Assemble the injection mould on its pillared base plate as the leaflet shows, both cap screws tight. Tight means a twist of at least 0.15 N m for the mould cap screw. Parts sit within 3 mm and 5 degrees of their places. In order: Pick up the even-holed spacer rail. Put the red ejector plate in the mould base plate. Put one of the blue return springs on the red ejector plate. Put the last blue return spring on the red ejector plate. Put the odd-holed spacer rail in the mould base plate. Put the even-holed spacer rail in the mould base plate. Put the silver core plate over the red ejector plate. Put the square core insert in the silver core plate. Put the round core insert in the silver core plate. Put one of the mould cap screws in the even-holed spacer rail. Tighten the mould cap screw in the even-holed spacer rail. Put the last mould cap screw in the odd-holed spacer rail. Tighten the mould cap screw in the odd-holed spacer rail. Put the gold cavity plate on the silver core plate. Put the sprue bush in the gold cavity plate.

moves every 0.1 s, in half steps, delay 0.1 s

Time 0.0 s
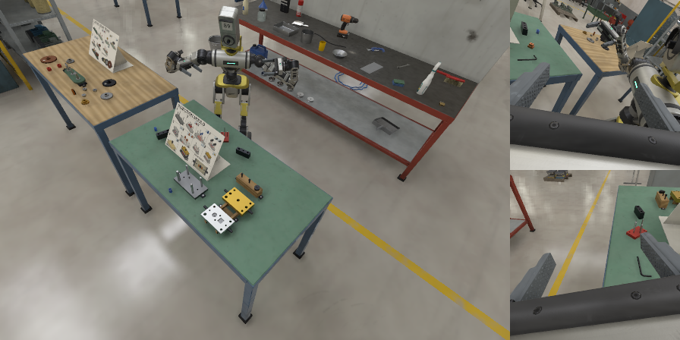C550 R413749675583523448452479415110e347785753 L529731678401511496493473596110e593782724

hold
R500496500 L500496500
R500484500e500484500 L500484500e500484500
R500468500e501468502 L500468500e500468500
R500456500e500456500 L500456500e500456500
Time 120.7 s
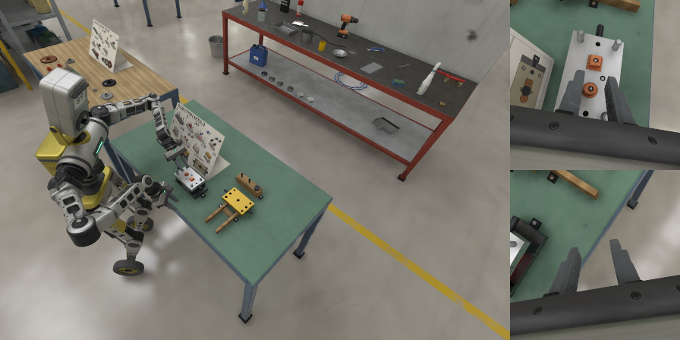C550 R424774420550587502505500400038e368712353 L424774481553570452432501426028e366736574

L500396500
L500394500
L500394500
L502394499
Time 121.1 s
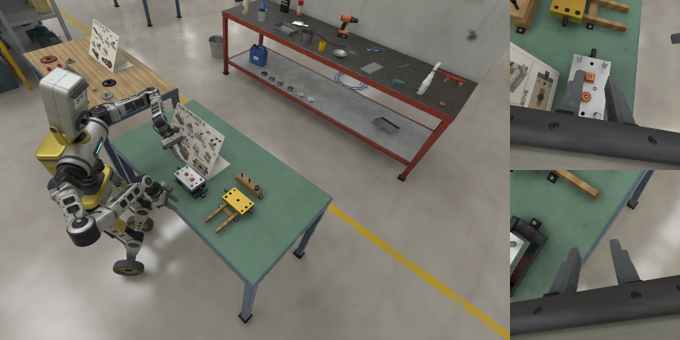C550 R424774420550587502505500400038e368712353 L424752481553570452432500427028e367726573

L502398499e506446490
L500416500
L500440500
L500470500
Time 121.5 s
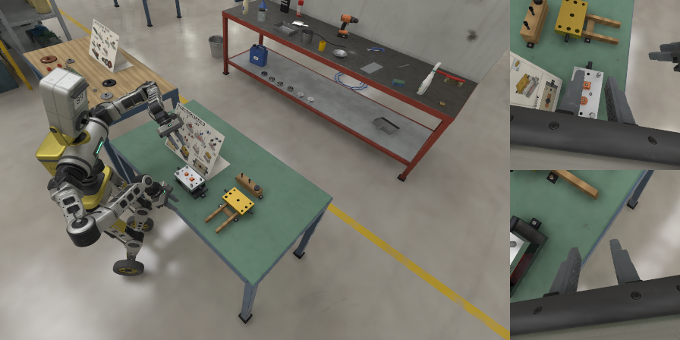C550 R424774420550587502505500400038e368712353 L424734481552570452432500427028e369717571

L500490500
hold
hold
hold
B500500494
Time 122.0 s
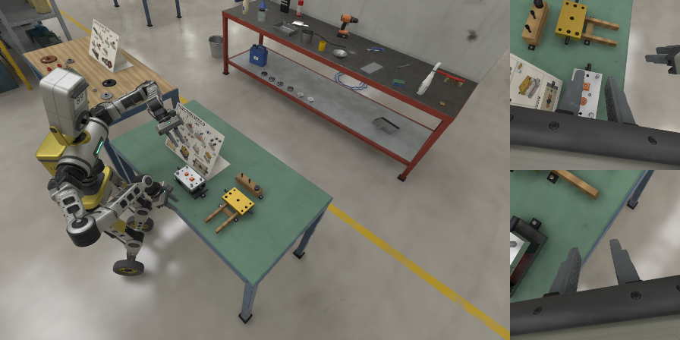C550 R424774420550587502505500400038e368712353 L424732481552570452432500427028e369716571

B500500484
B500500473
L501500497 B500500462
R499500498 B501500452
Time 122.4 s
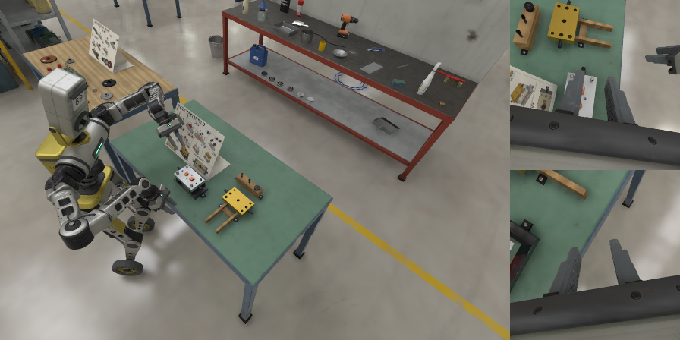C550 R421774413550587499499500400038e363712351 L424732475550570449428500431028e373716568

L501500497 B501500444
B501500436
R499500498 L499500498 B500500430
B500500425
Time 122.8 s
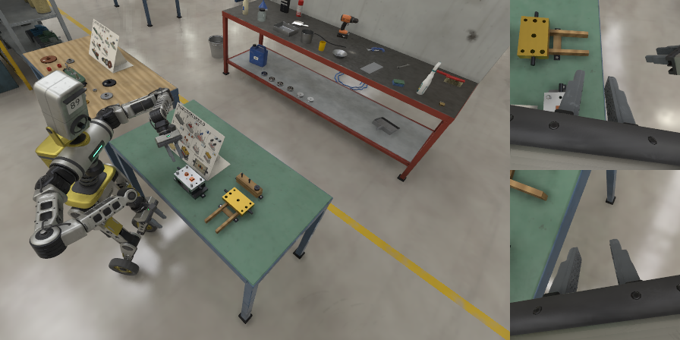C550 R411774393549587491481500402038e344712343 L425732453540570441417500444028e390716556

B501500422
B501500420
B501500421
B500500423
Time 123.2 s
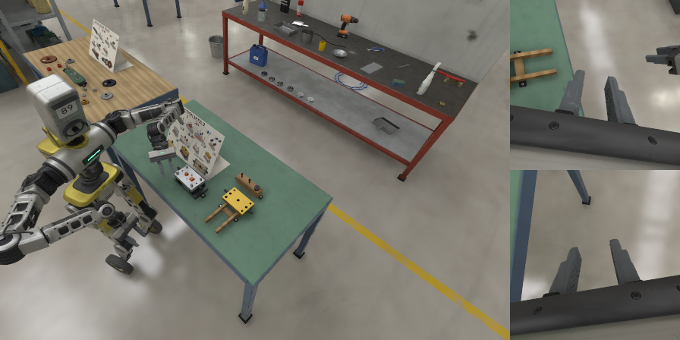C550 R392774371546587480459500409038e315712337 L419732426525570433406500465028e409716534

B500500426
B501500431
B501500438
B501500446
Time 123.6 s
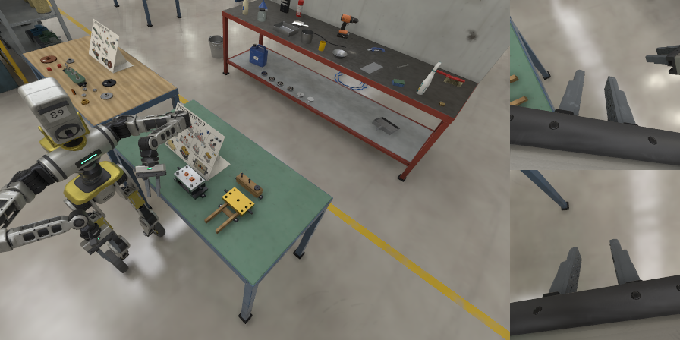C550 R367774353540587469439500421038e282712339 L407732400509570429401500488028e424716504

B500500455
R501500502 L501500502 B500500465
B500500476
R503500501 B500500487
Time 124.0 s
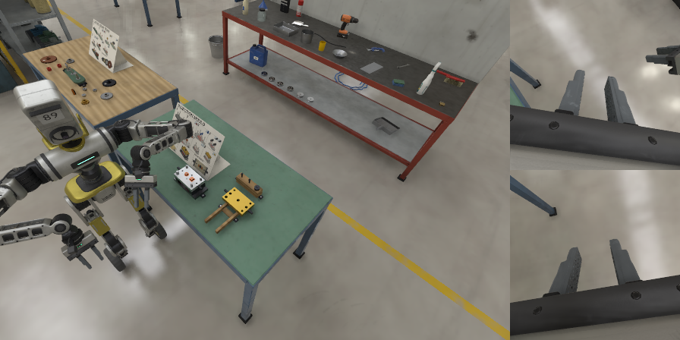C550 R355774347536587465430500428038e268712342 L400732389501570429400500499028e428716491

R503500501 L501500502 B503500496
B510500500
B521500500
B533500500
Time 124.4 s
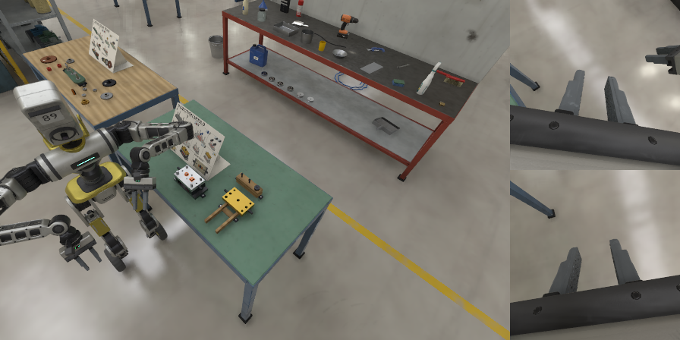C550 R357774344536586465430500429038e271712340 L402732386501570429400501500028e431716487

B544500500
L504502498501500502500 B552500500
B559500500
B563500500
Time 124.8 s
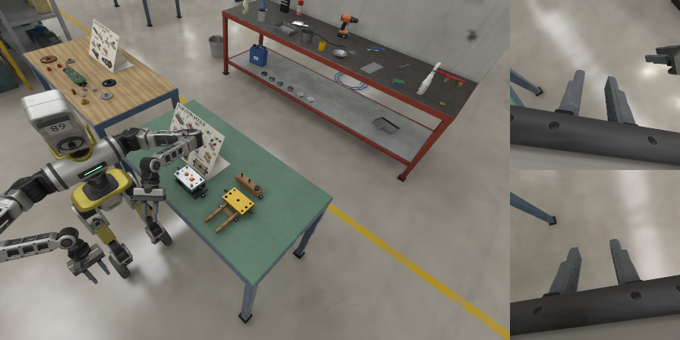C550 R372774329536586465430500429038e286712325 L417732371500570429400500500028e446717472

B566500500
B567500500
B566500500
B562500500
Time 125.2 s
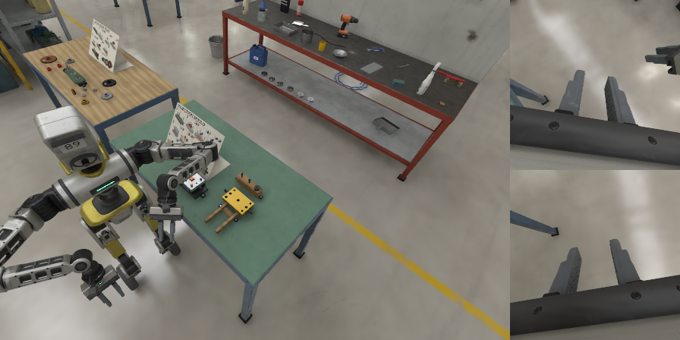C550 R393774309536587465430500429038e307712305 L438732351500570429400500500028e467717452

B557500500
B550500500
B542500500
B532500500
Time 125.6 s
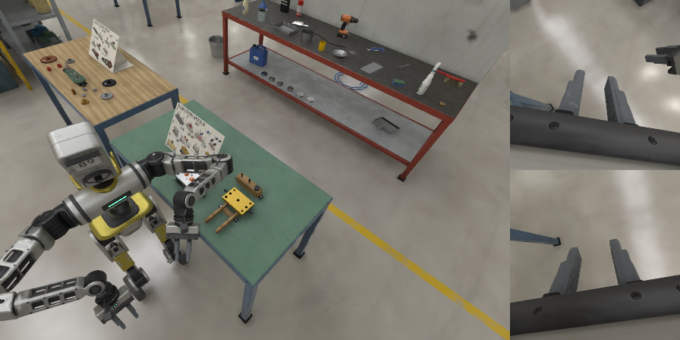C550 R409774293536587465430500429038e322712289 L454733335500570429400500500028e482717437

B521500500
B509500500
B502500503
B500500508
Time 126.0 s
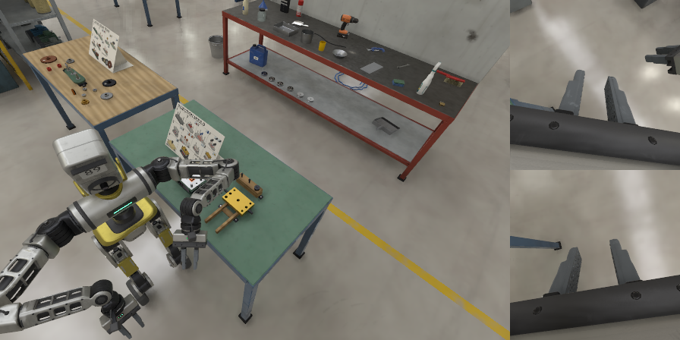C550 R413774289536587465430500428038e327712285 L458732332500570429400500500028e486717433

B501500515
B502500521
R503500501 B503500528
L501500502 B504500535
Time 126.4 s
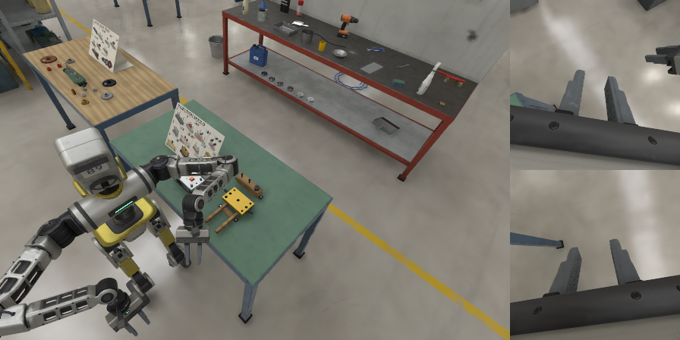C550 R421774292538587467435500424038e335712283 L463732337505570429400500494028e485717440

B505500541
B505500547
B505500552
B506500557
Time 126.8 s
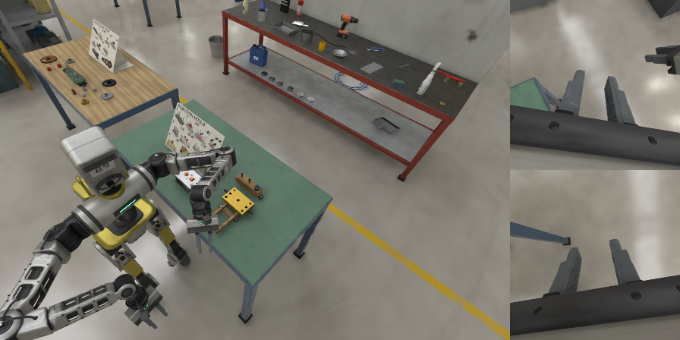C550 R435774298541587472444500417038e348712279 L472732348513570430402500482028e482717450

L501500502 B506500562
B506501567
R501500502 B507501571
B507501575
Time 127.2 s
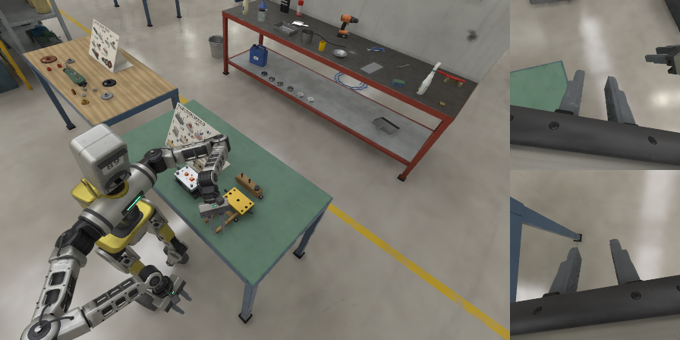C550 R456774312546587480460500408038e374712277 L483732368526570434407500464028e474717470

B507500578
B508500580
L498500501500498500500 B508500582
B508501584
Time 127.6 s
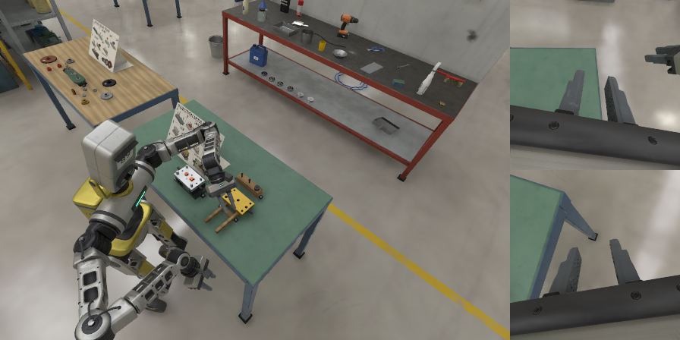C550 R481774337549587493486500401038e414712283 L492732398543570443420500440028e454717496

L501500502 B508501586
B508501586
B508501586
B508500585
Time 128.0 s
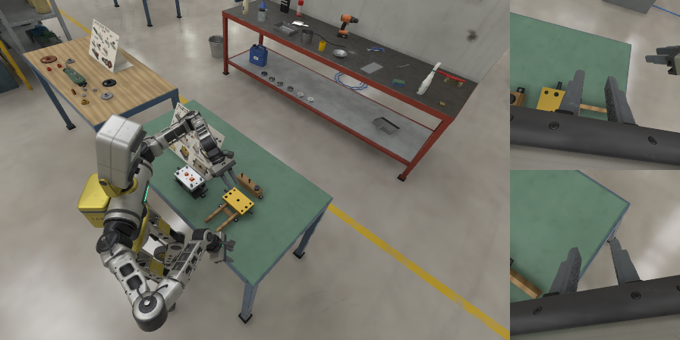C550 R497774367550587506512500401038e447712297 L493732429556570456438500421028e431717514

B508500584
B508501582
B508501580
B508500578
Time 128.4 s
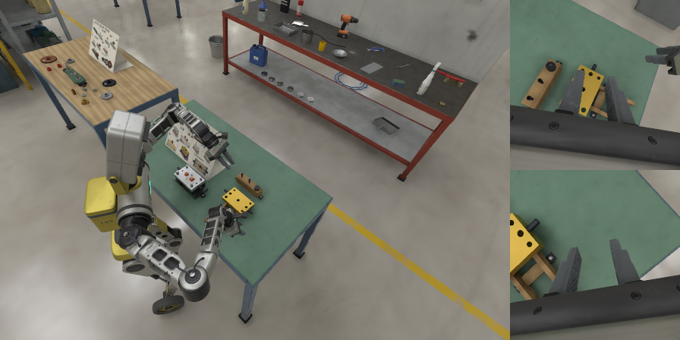C550 R506774399547587518536500407038e474712319 L486732458565570471459500409028e405717525

B507500575
B507501571
B506501566
L500500500 B506500562
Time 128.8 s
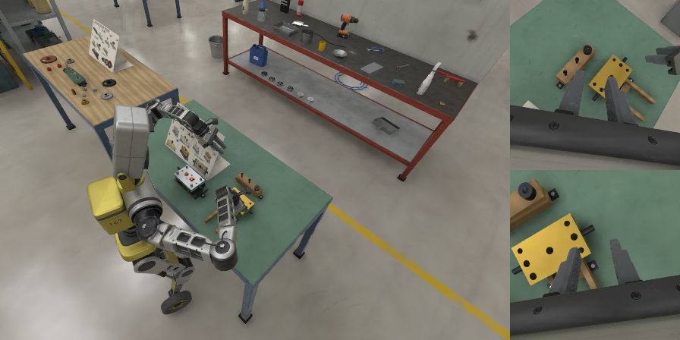C550 R507774424542587526553500415038e489712337 L476732478569570484478500403028e387717529

B505500557
B505500552
B504500546
B504500540
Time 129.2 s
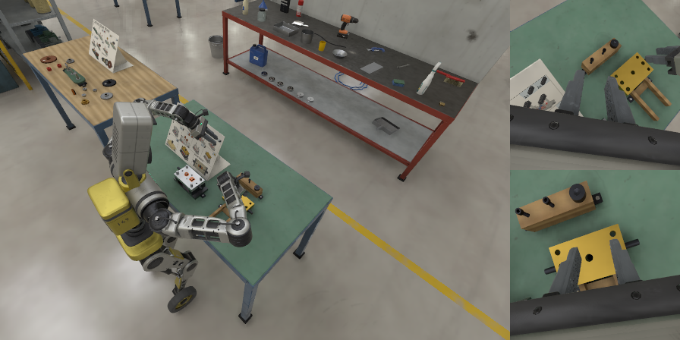C550 R503774446538587533566500425038e501712358 L464732494571570496494500400028e367717529

R501500497 L501500497 B503500534
B503500528
L502500499 B502500522
B502500515
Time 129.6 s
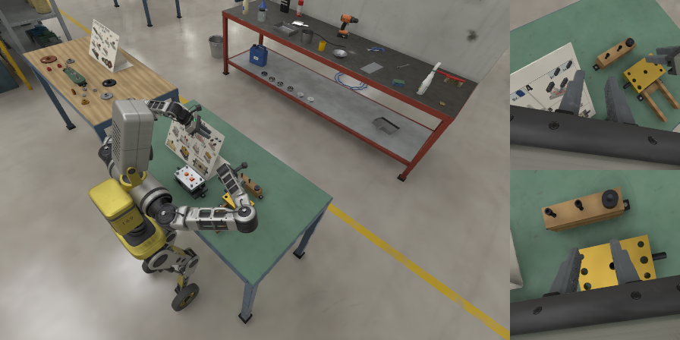C550 R500774458534587537573500432038e506712371 L457732502571570503504500400028e356717528

R502500499 L502500499500502500500 B501500507
hold
hold
hold
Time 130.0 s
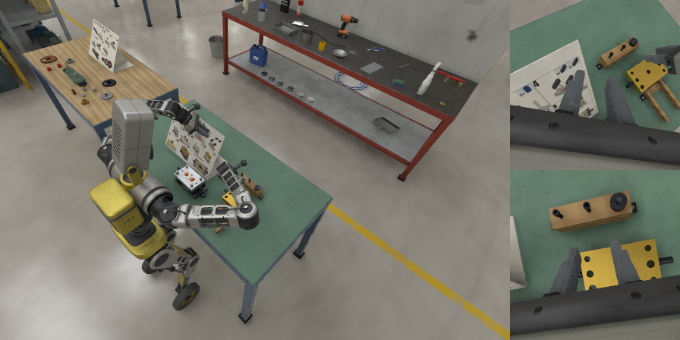C550 R499774461533587537574500433038e508712375 L455732504571570503505500400028e353717527

hold
R500504509497488504500 L477500512499494503500
R499508521492474506500 L452502524500488504500
R497512530488460508500 L429502538499484507500
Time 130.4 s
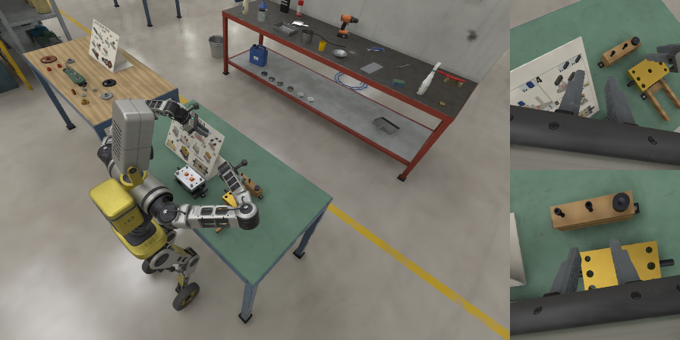C550 R500775462528588538580500440038e508713375 L451733506570571506509500400028e348717527

R496514536484452508500 L415502545498480510500
R498516537481448507500 L408502548498478510500
R498516537481446507500 L406502549498478510500
R500516536482448504500 L404502550497478513500
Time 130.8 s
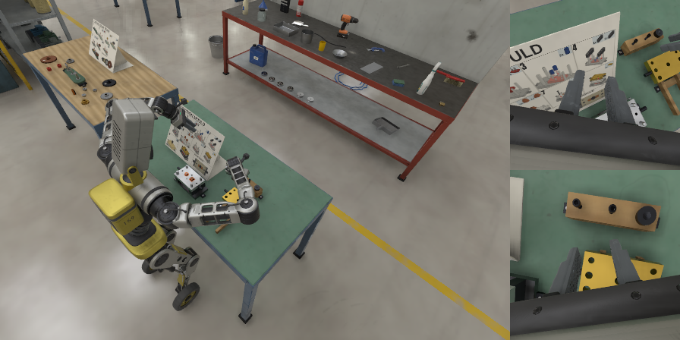C550 R499778469511593534595500469038e508713380 L434733515564575514522500403028e336717526

R502516535481448503500 L405502547497478513500
R502516535480446501500 L407502547496478511500
R502516535479446499500e487504572 L405502547496478509500
R504516534480448496500 L405504547496478511500
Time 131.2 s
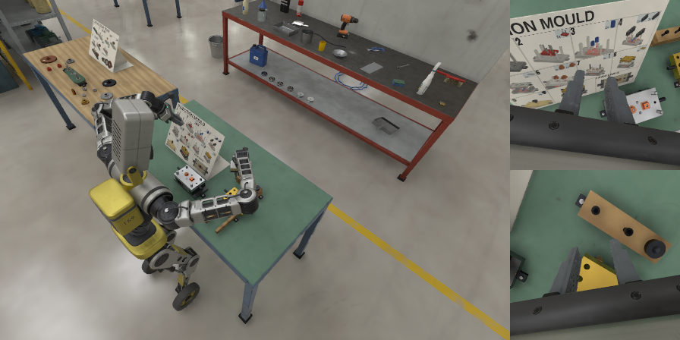C550 R499781477498598521600500508038e507715392 L414733525555580522538500408028e320719521

R505514533481448494500 L405502547496478511500
R505514533483448493500 L407500547496478509500
R505514533483450493500 L411502545496478509500
R505510529487458491500 L427502537495482507500
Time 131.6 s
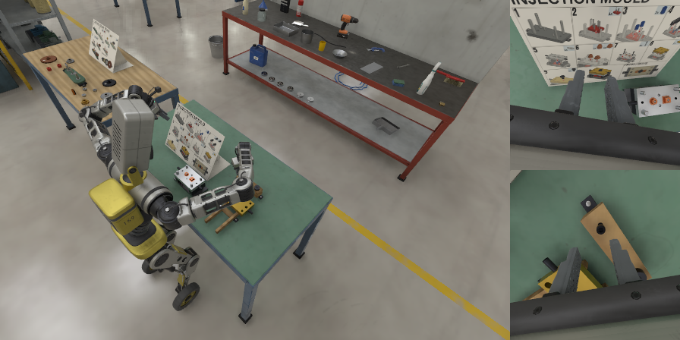C550 R500784484496600506590500544038e503717408 L394733535546584528553500415028e307722513

R505508520492468493500 L446502527496486506500
R505504511496484496500 L471500514
R502502504 L491500504
hold
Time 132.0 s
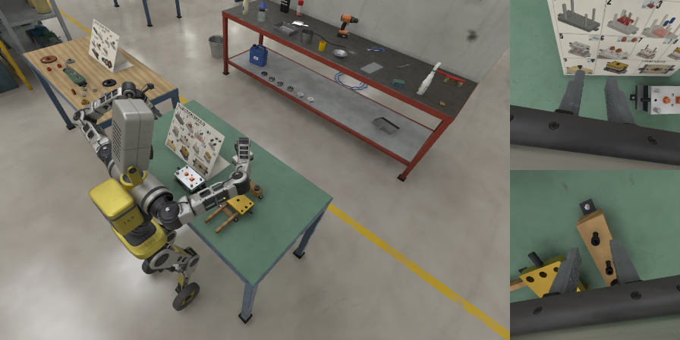C550 R501786488500600500580500560038e498719417 L384734540540586530559500419028e302723508

hold
R500516500
R501530502500498500500
R501536502
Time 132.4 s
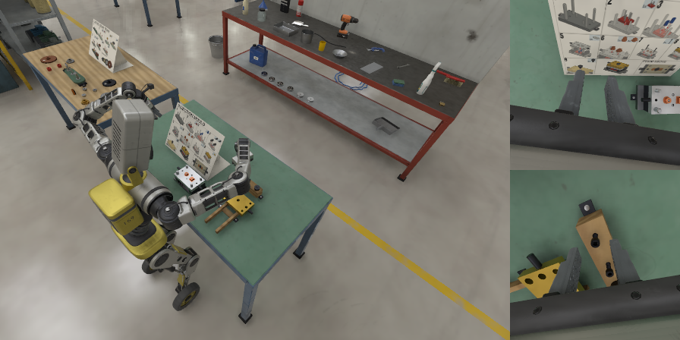C550 R501789488500600500579500561038e498720417 L384734540540587530559500419028e301723508

R501530502
R500518500
hold
hold
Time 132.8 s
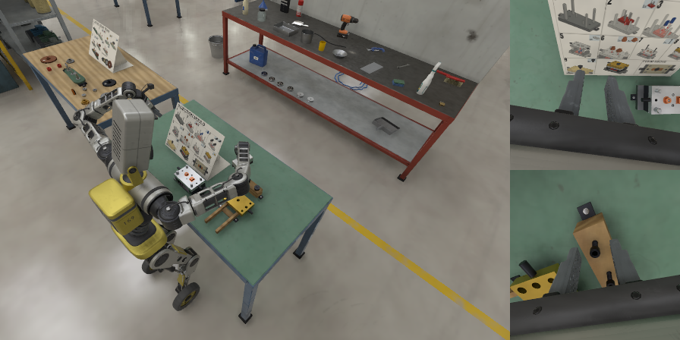C550 R501793488500600500579500561038e498722418 L384734540540587530559500419028e301723508

R500500500500500500462
hold
hold
hold
hold
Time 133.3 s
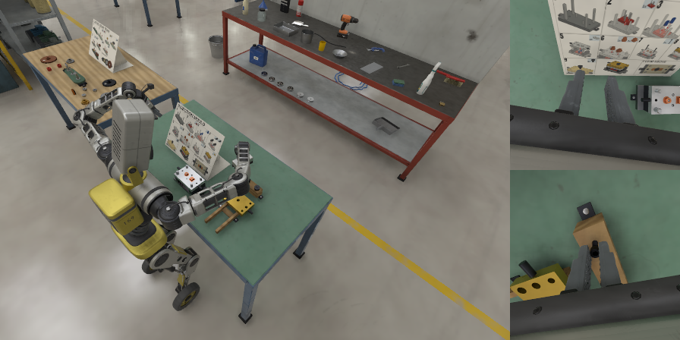C550 R501793488500600500579500561012e498722418 L384734540540586530559500419028e302723508

hold
R500472500
R500444500
R499422498
R492416497500494500500
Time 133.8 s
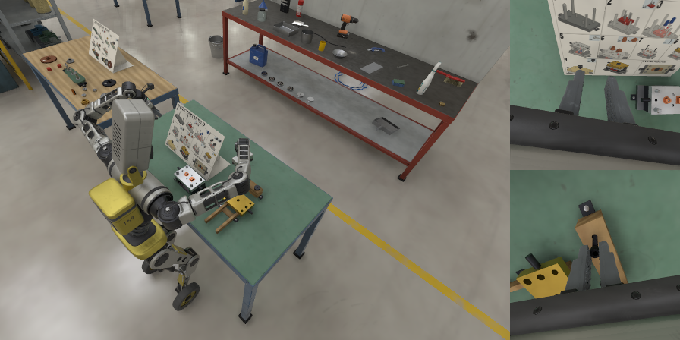C550 R501786488500600500579500561012e498720417 L384734540540586530559500419028e302723508

R476416492500472500500
R457426486500448500500e499456485
R438446479500426500500
R427468474498412501500
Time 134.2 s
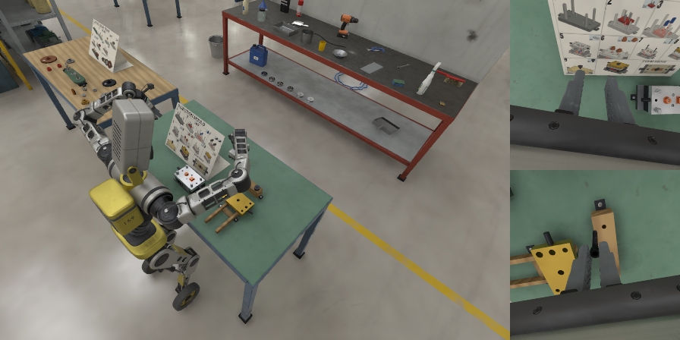C550 R495769486500600500560499580012e498711414 L384734540540587530559500419028e302723508

R422482474498404501500
R422484474500404500500
R419484473500406500500
R419486473498406501500e496490502
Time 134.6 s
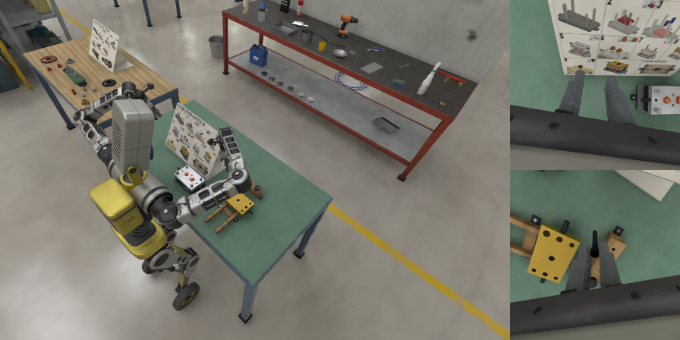C550 R476764480501600501485499599012e499707411 L384734540540587530559500419028e302723509

R419486473498404501500e495492507
R421484472498404501500e494494510
R421484472498404501500e491496513
R422486474499404503500e488496517
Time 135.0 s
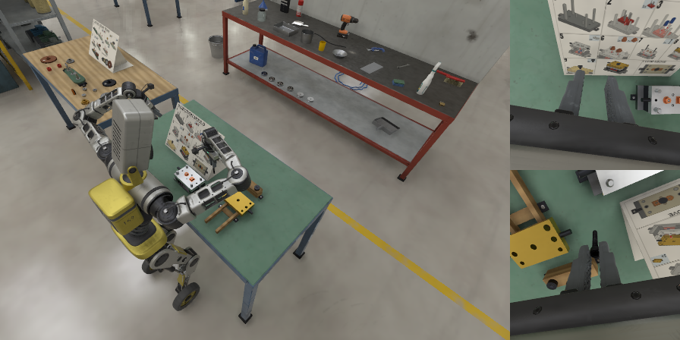C550 R459761474500600500424500565012e498706413 L384734540540587530559500419028e301723508

R420488475501406502500
R424496473500408500500
R432528476500418500500
R446558482498434501500
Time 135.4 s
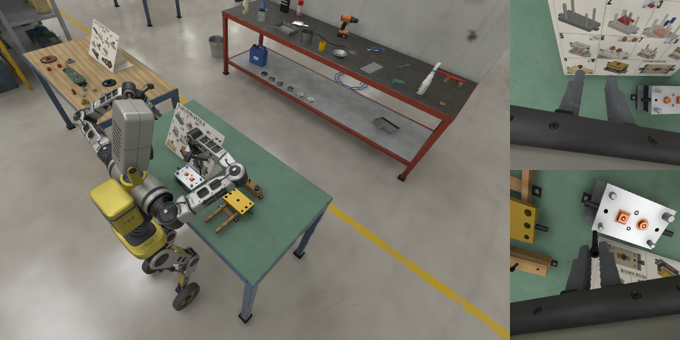C550 R444760469500600500401500510012e495706417 L384734540540586530559500419028e302723509

R470566490498462501500
R489556496
R499532498
hold
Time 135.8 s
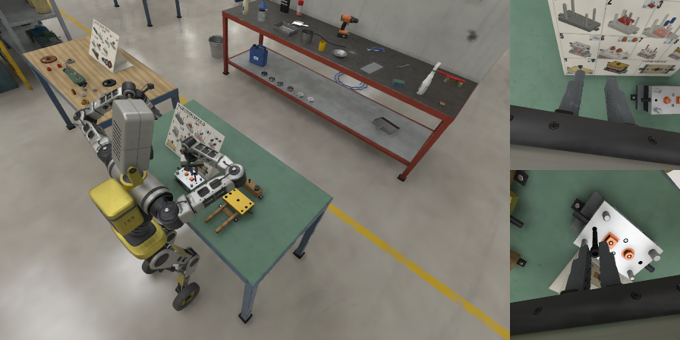C550 R439772467500600499401500487012e494713422 L384734540540587530559500419028e302723509

hold
R500500500
R500502500
R500508500
R502516499
R502522499e502502499
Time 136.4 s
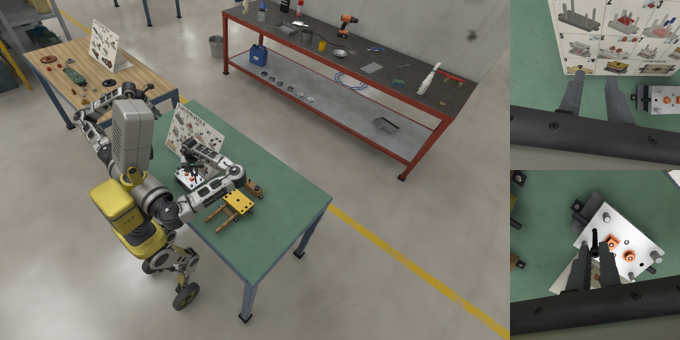C550 R439774467500600500401500487012e495714422 L384734540540586530559500419028e302723509

R500526500e501506502
R500538500
R500552500
R500554500
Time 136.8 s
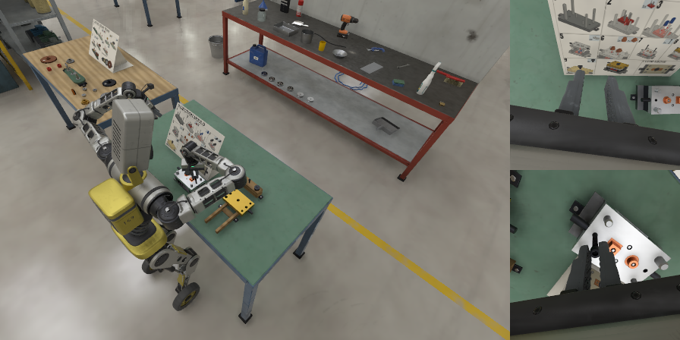C550 R439780467500600500401500487012e495716422 L384734540540586530559500419028e301723508

R500546500
R500532500
R500518500
R500508500
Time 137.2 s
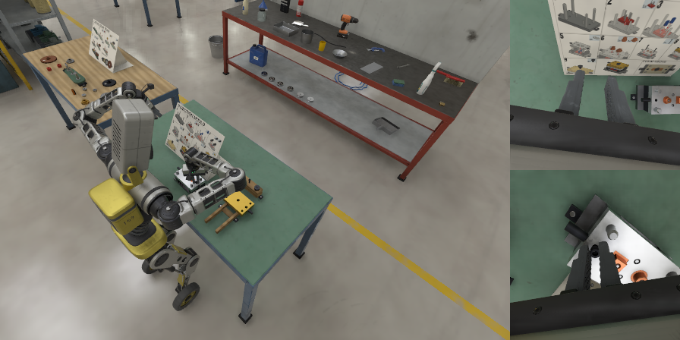C550 R439790467500600500401500487012e495722423 L384734540540587530559500419028e301723508

R500502500
hold
hold
R500502500500544500500
R501502502500588500500
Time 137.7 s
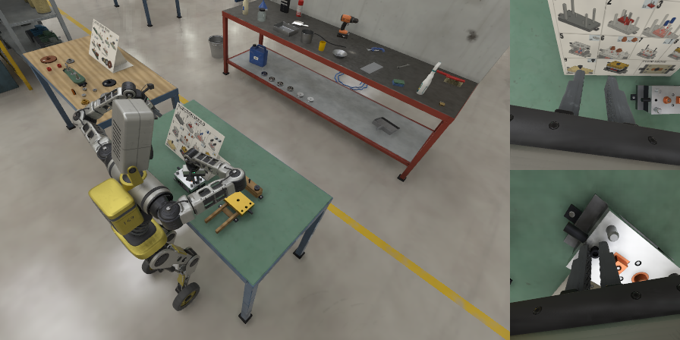C550 R439790467500600500400500490012e495722423 L384734540540586530559500419028e301723508

R501502502500606500500
R501502502500610500500e500498500
R503502501500610500500
R503502501499610498500
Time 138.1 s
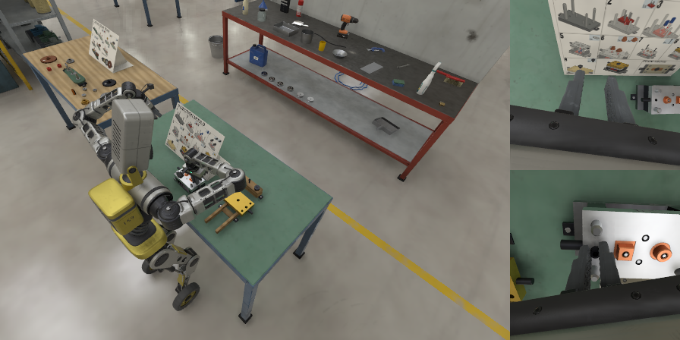C550 R438790467500600500422500563012e495722423 L384734540540586530559500419028e301723508

R503502501499610498500
R504502500500610500500
R504502500500610500500e503496496
R504502498499610498500
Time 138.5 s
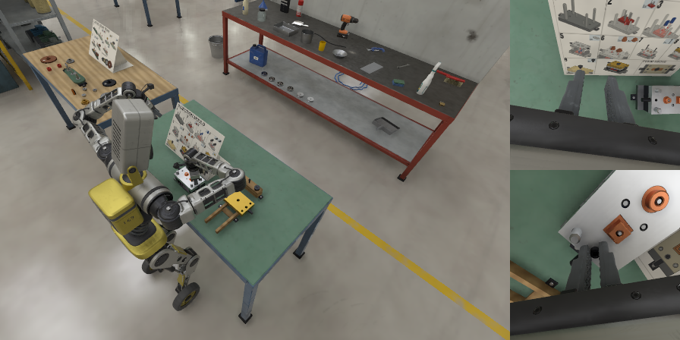C550 R438790467499600500481500598012e495723423 L384734540540586530559500419028e301723508

R505502497499610498500
R505502497499610498500
R504502496497610499500
R504502496497608499500
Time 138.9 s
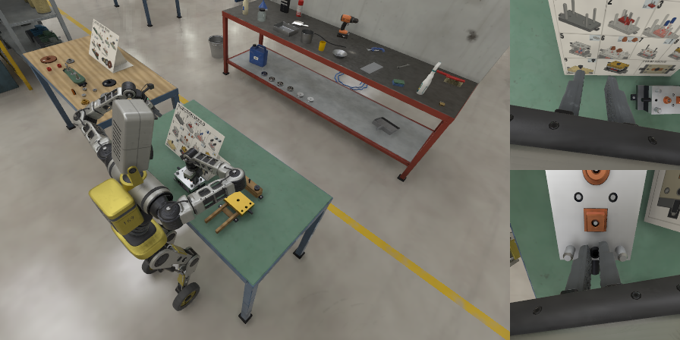C550 R438790468500600501557500582012e495723423 L384734540540586530559500419028e302723509

R504502496497608499500
R504502494497610499500e500496500
R502502495497610499500
R502502495498610501500
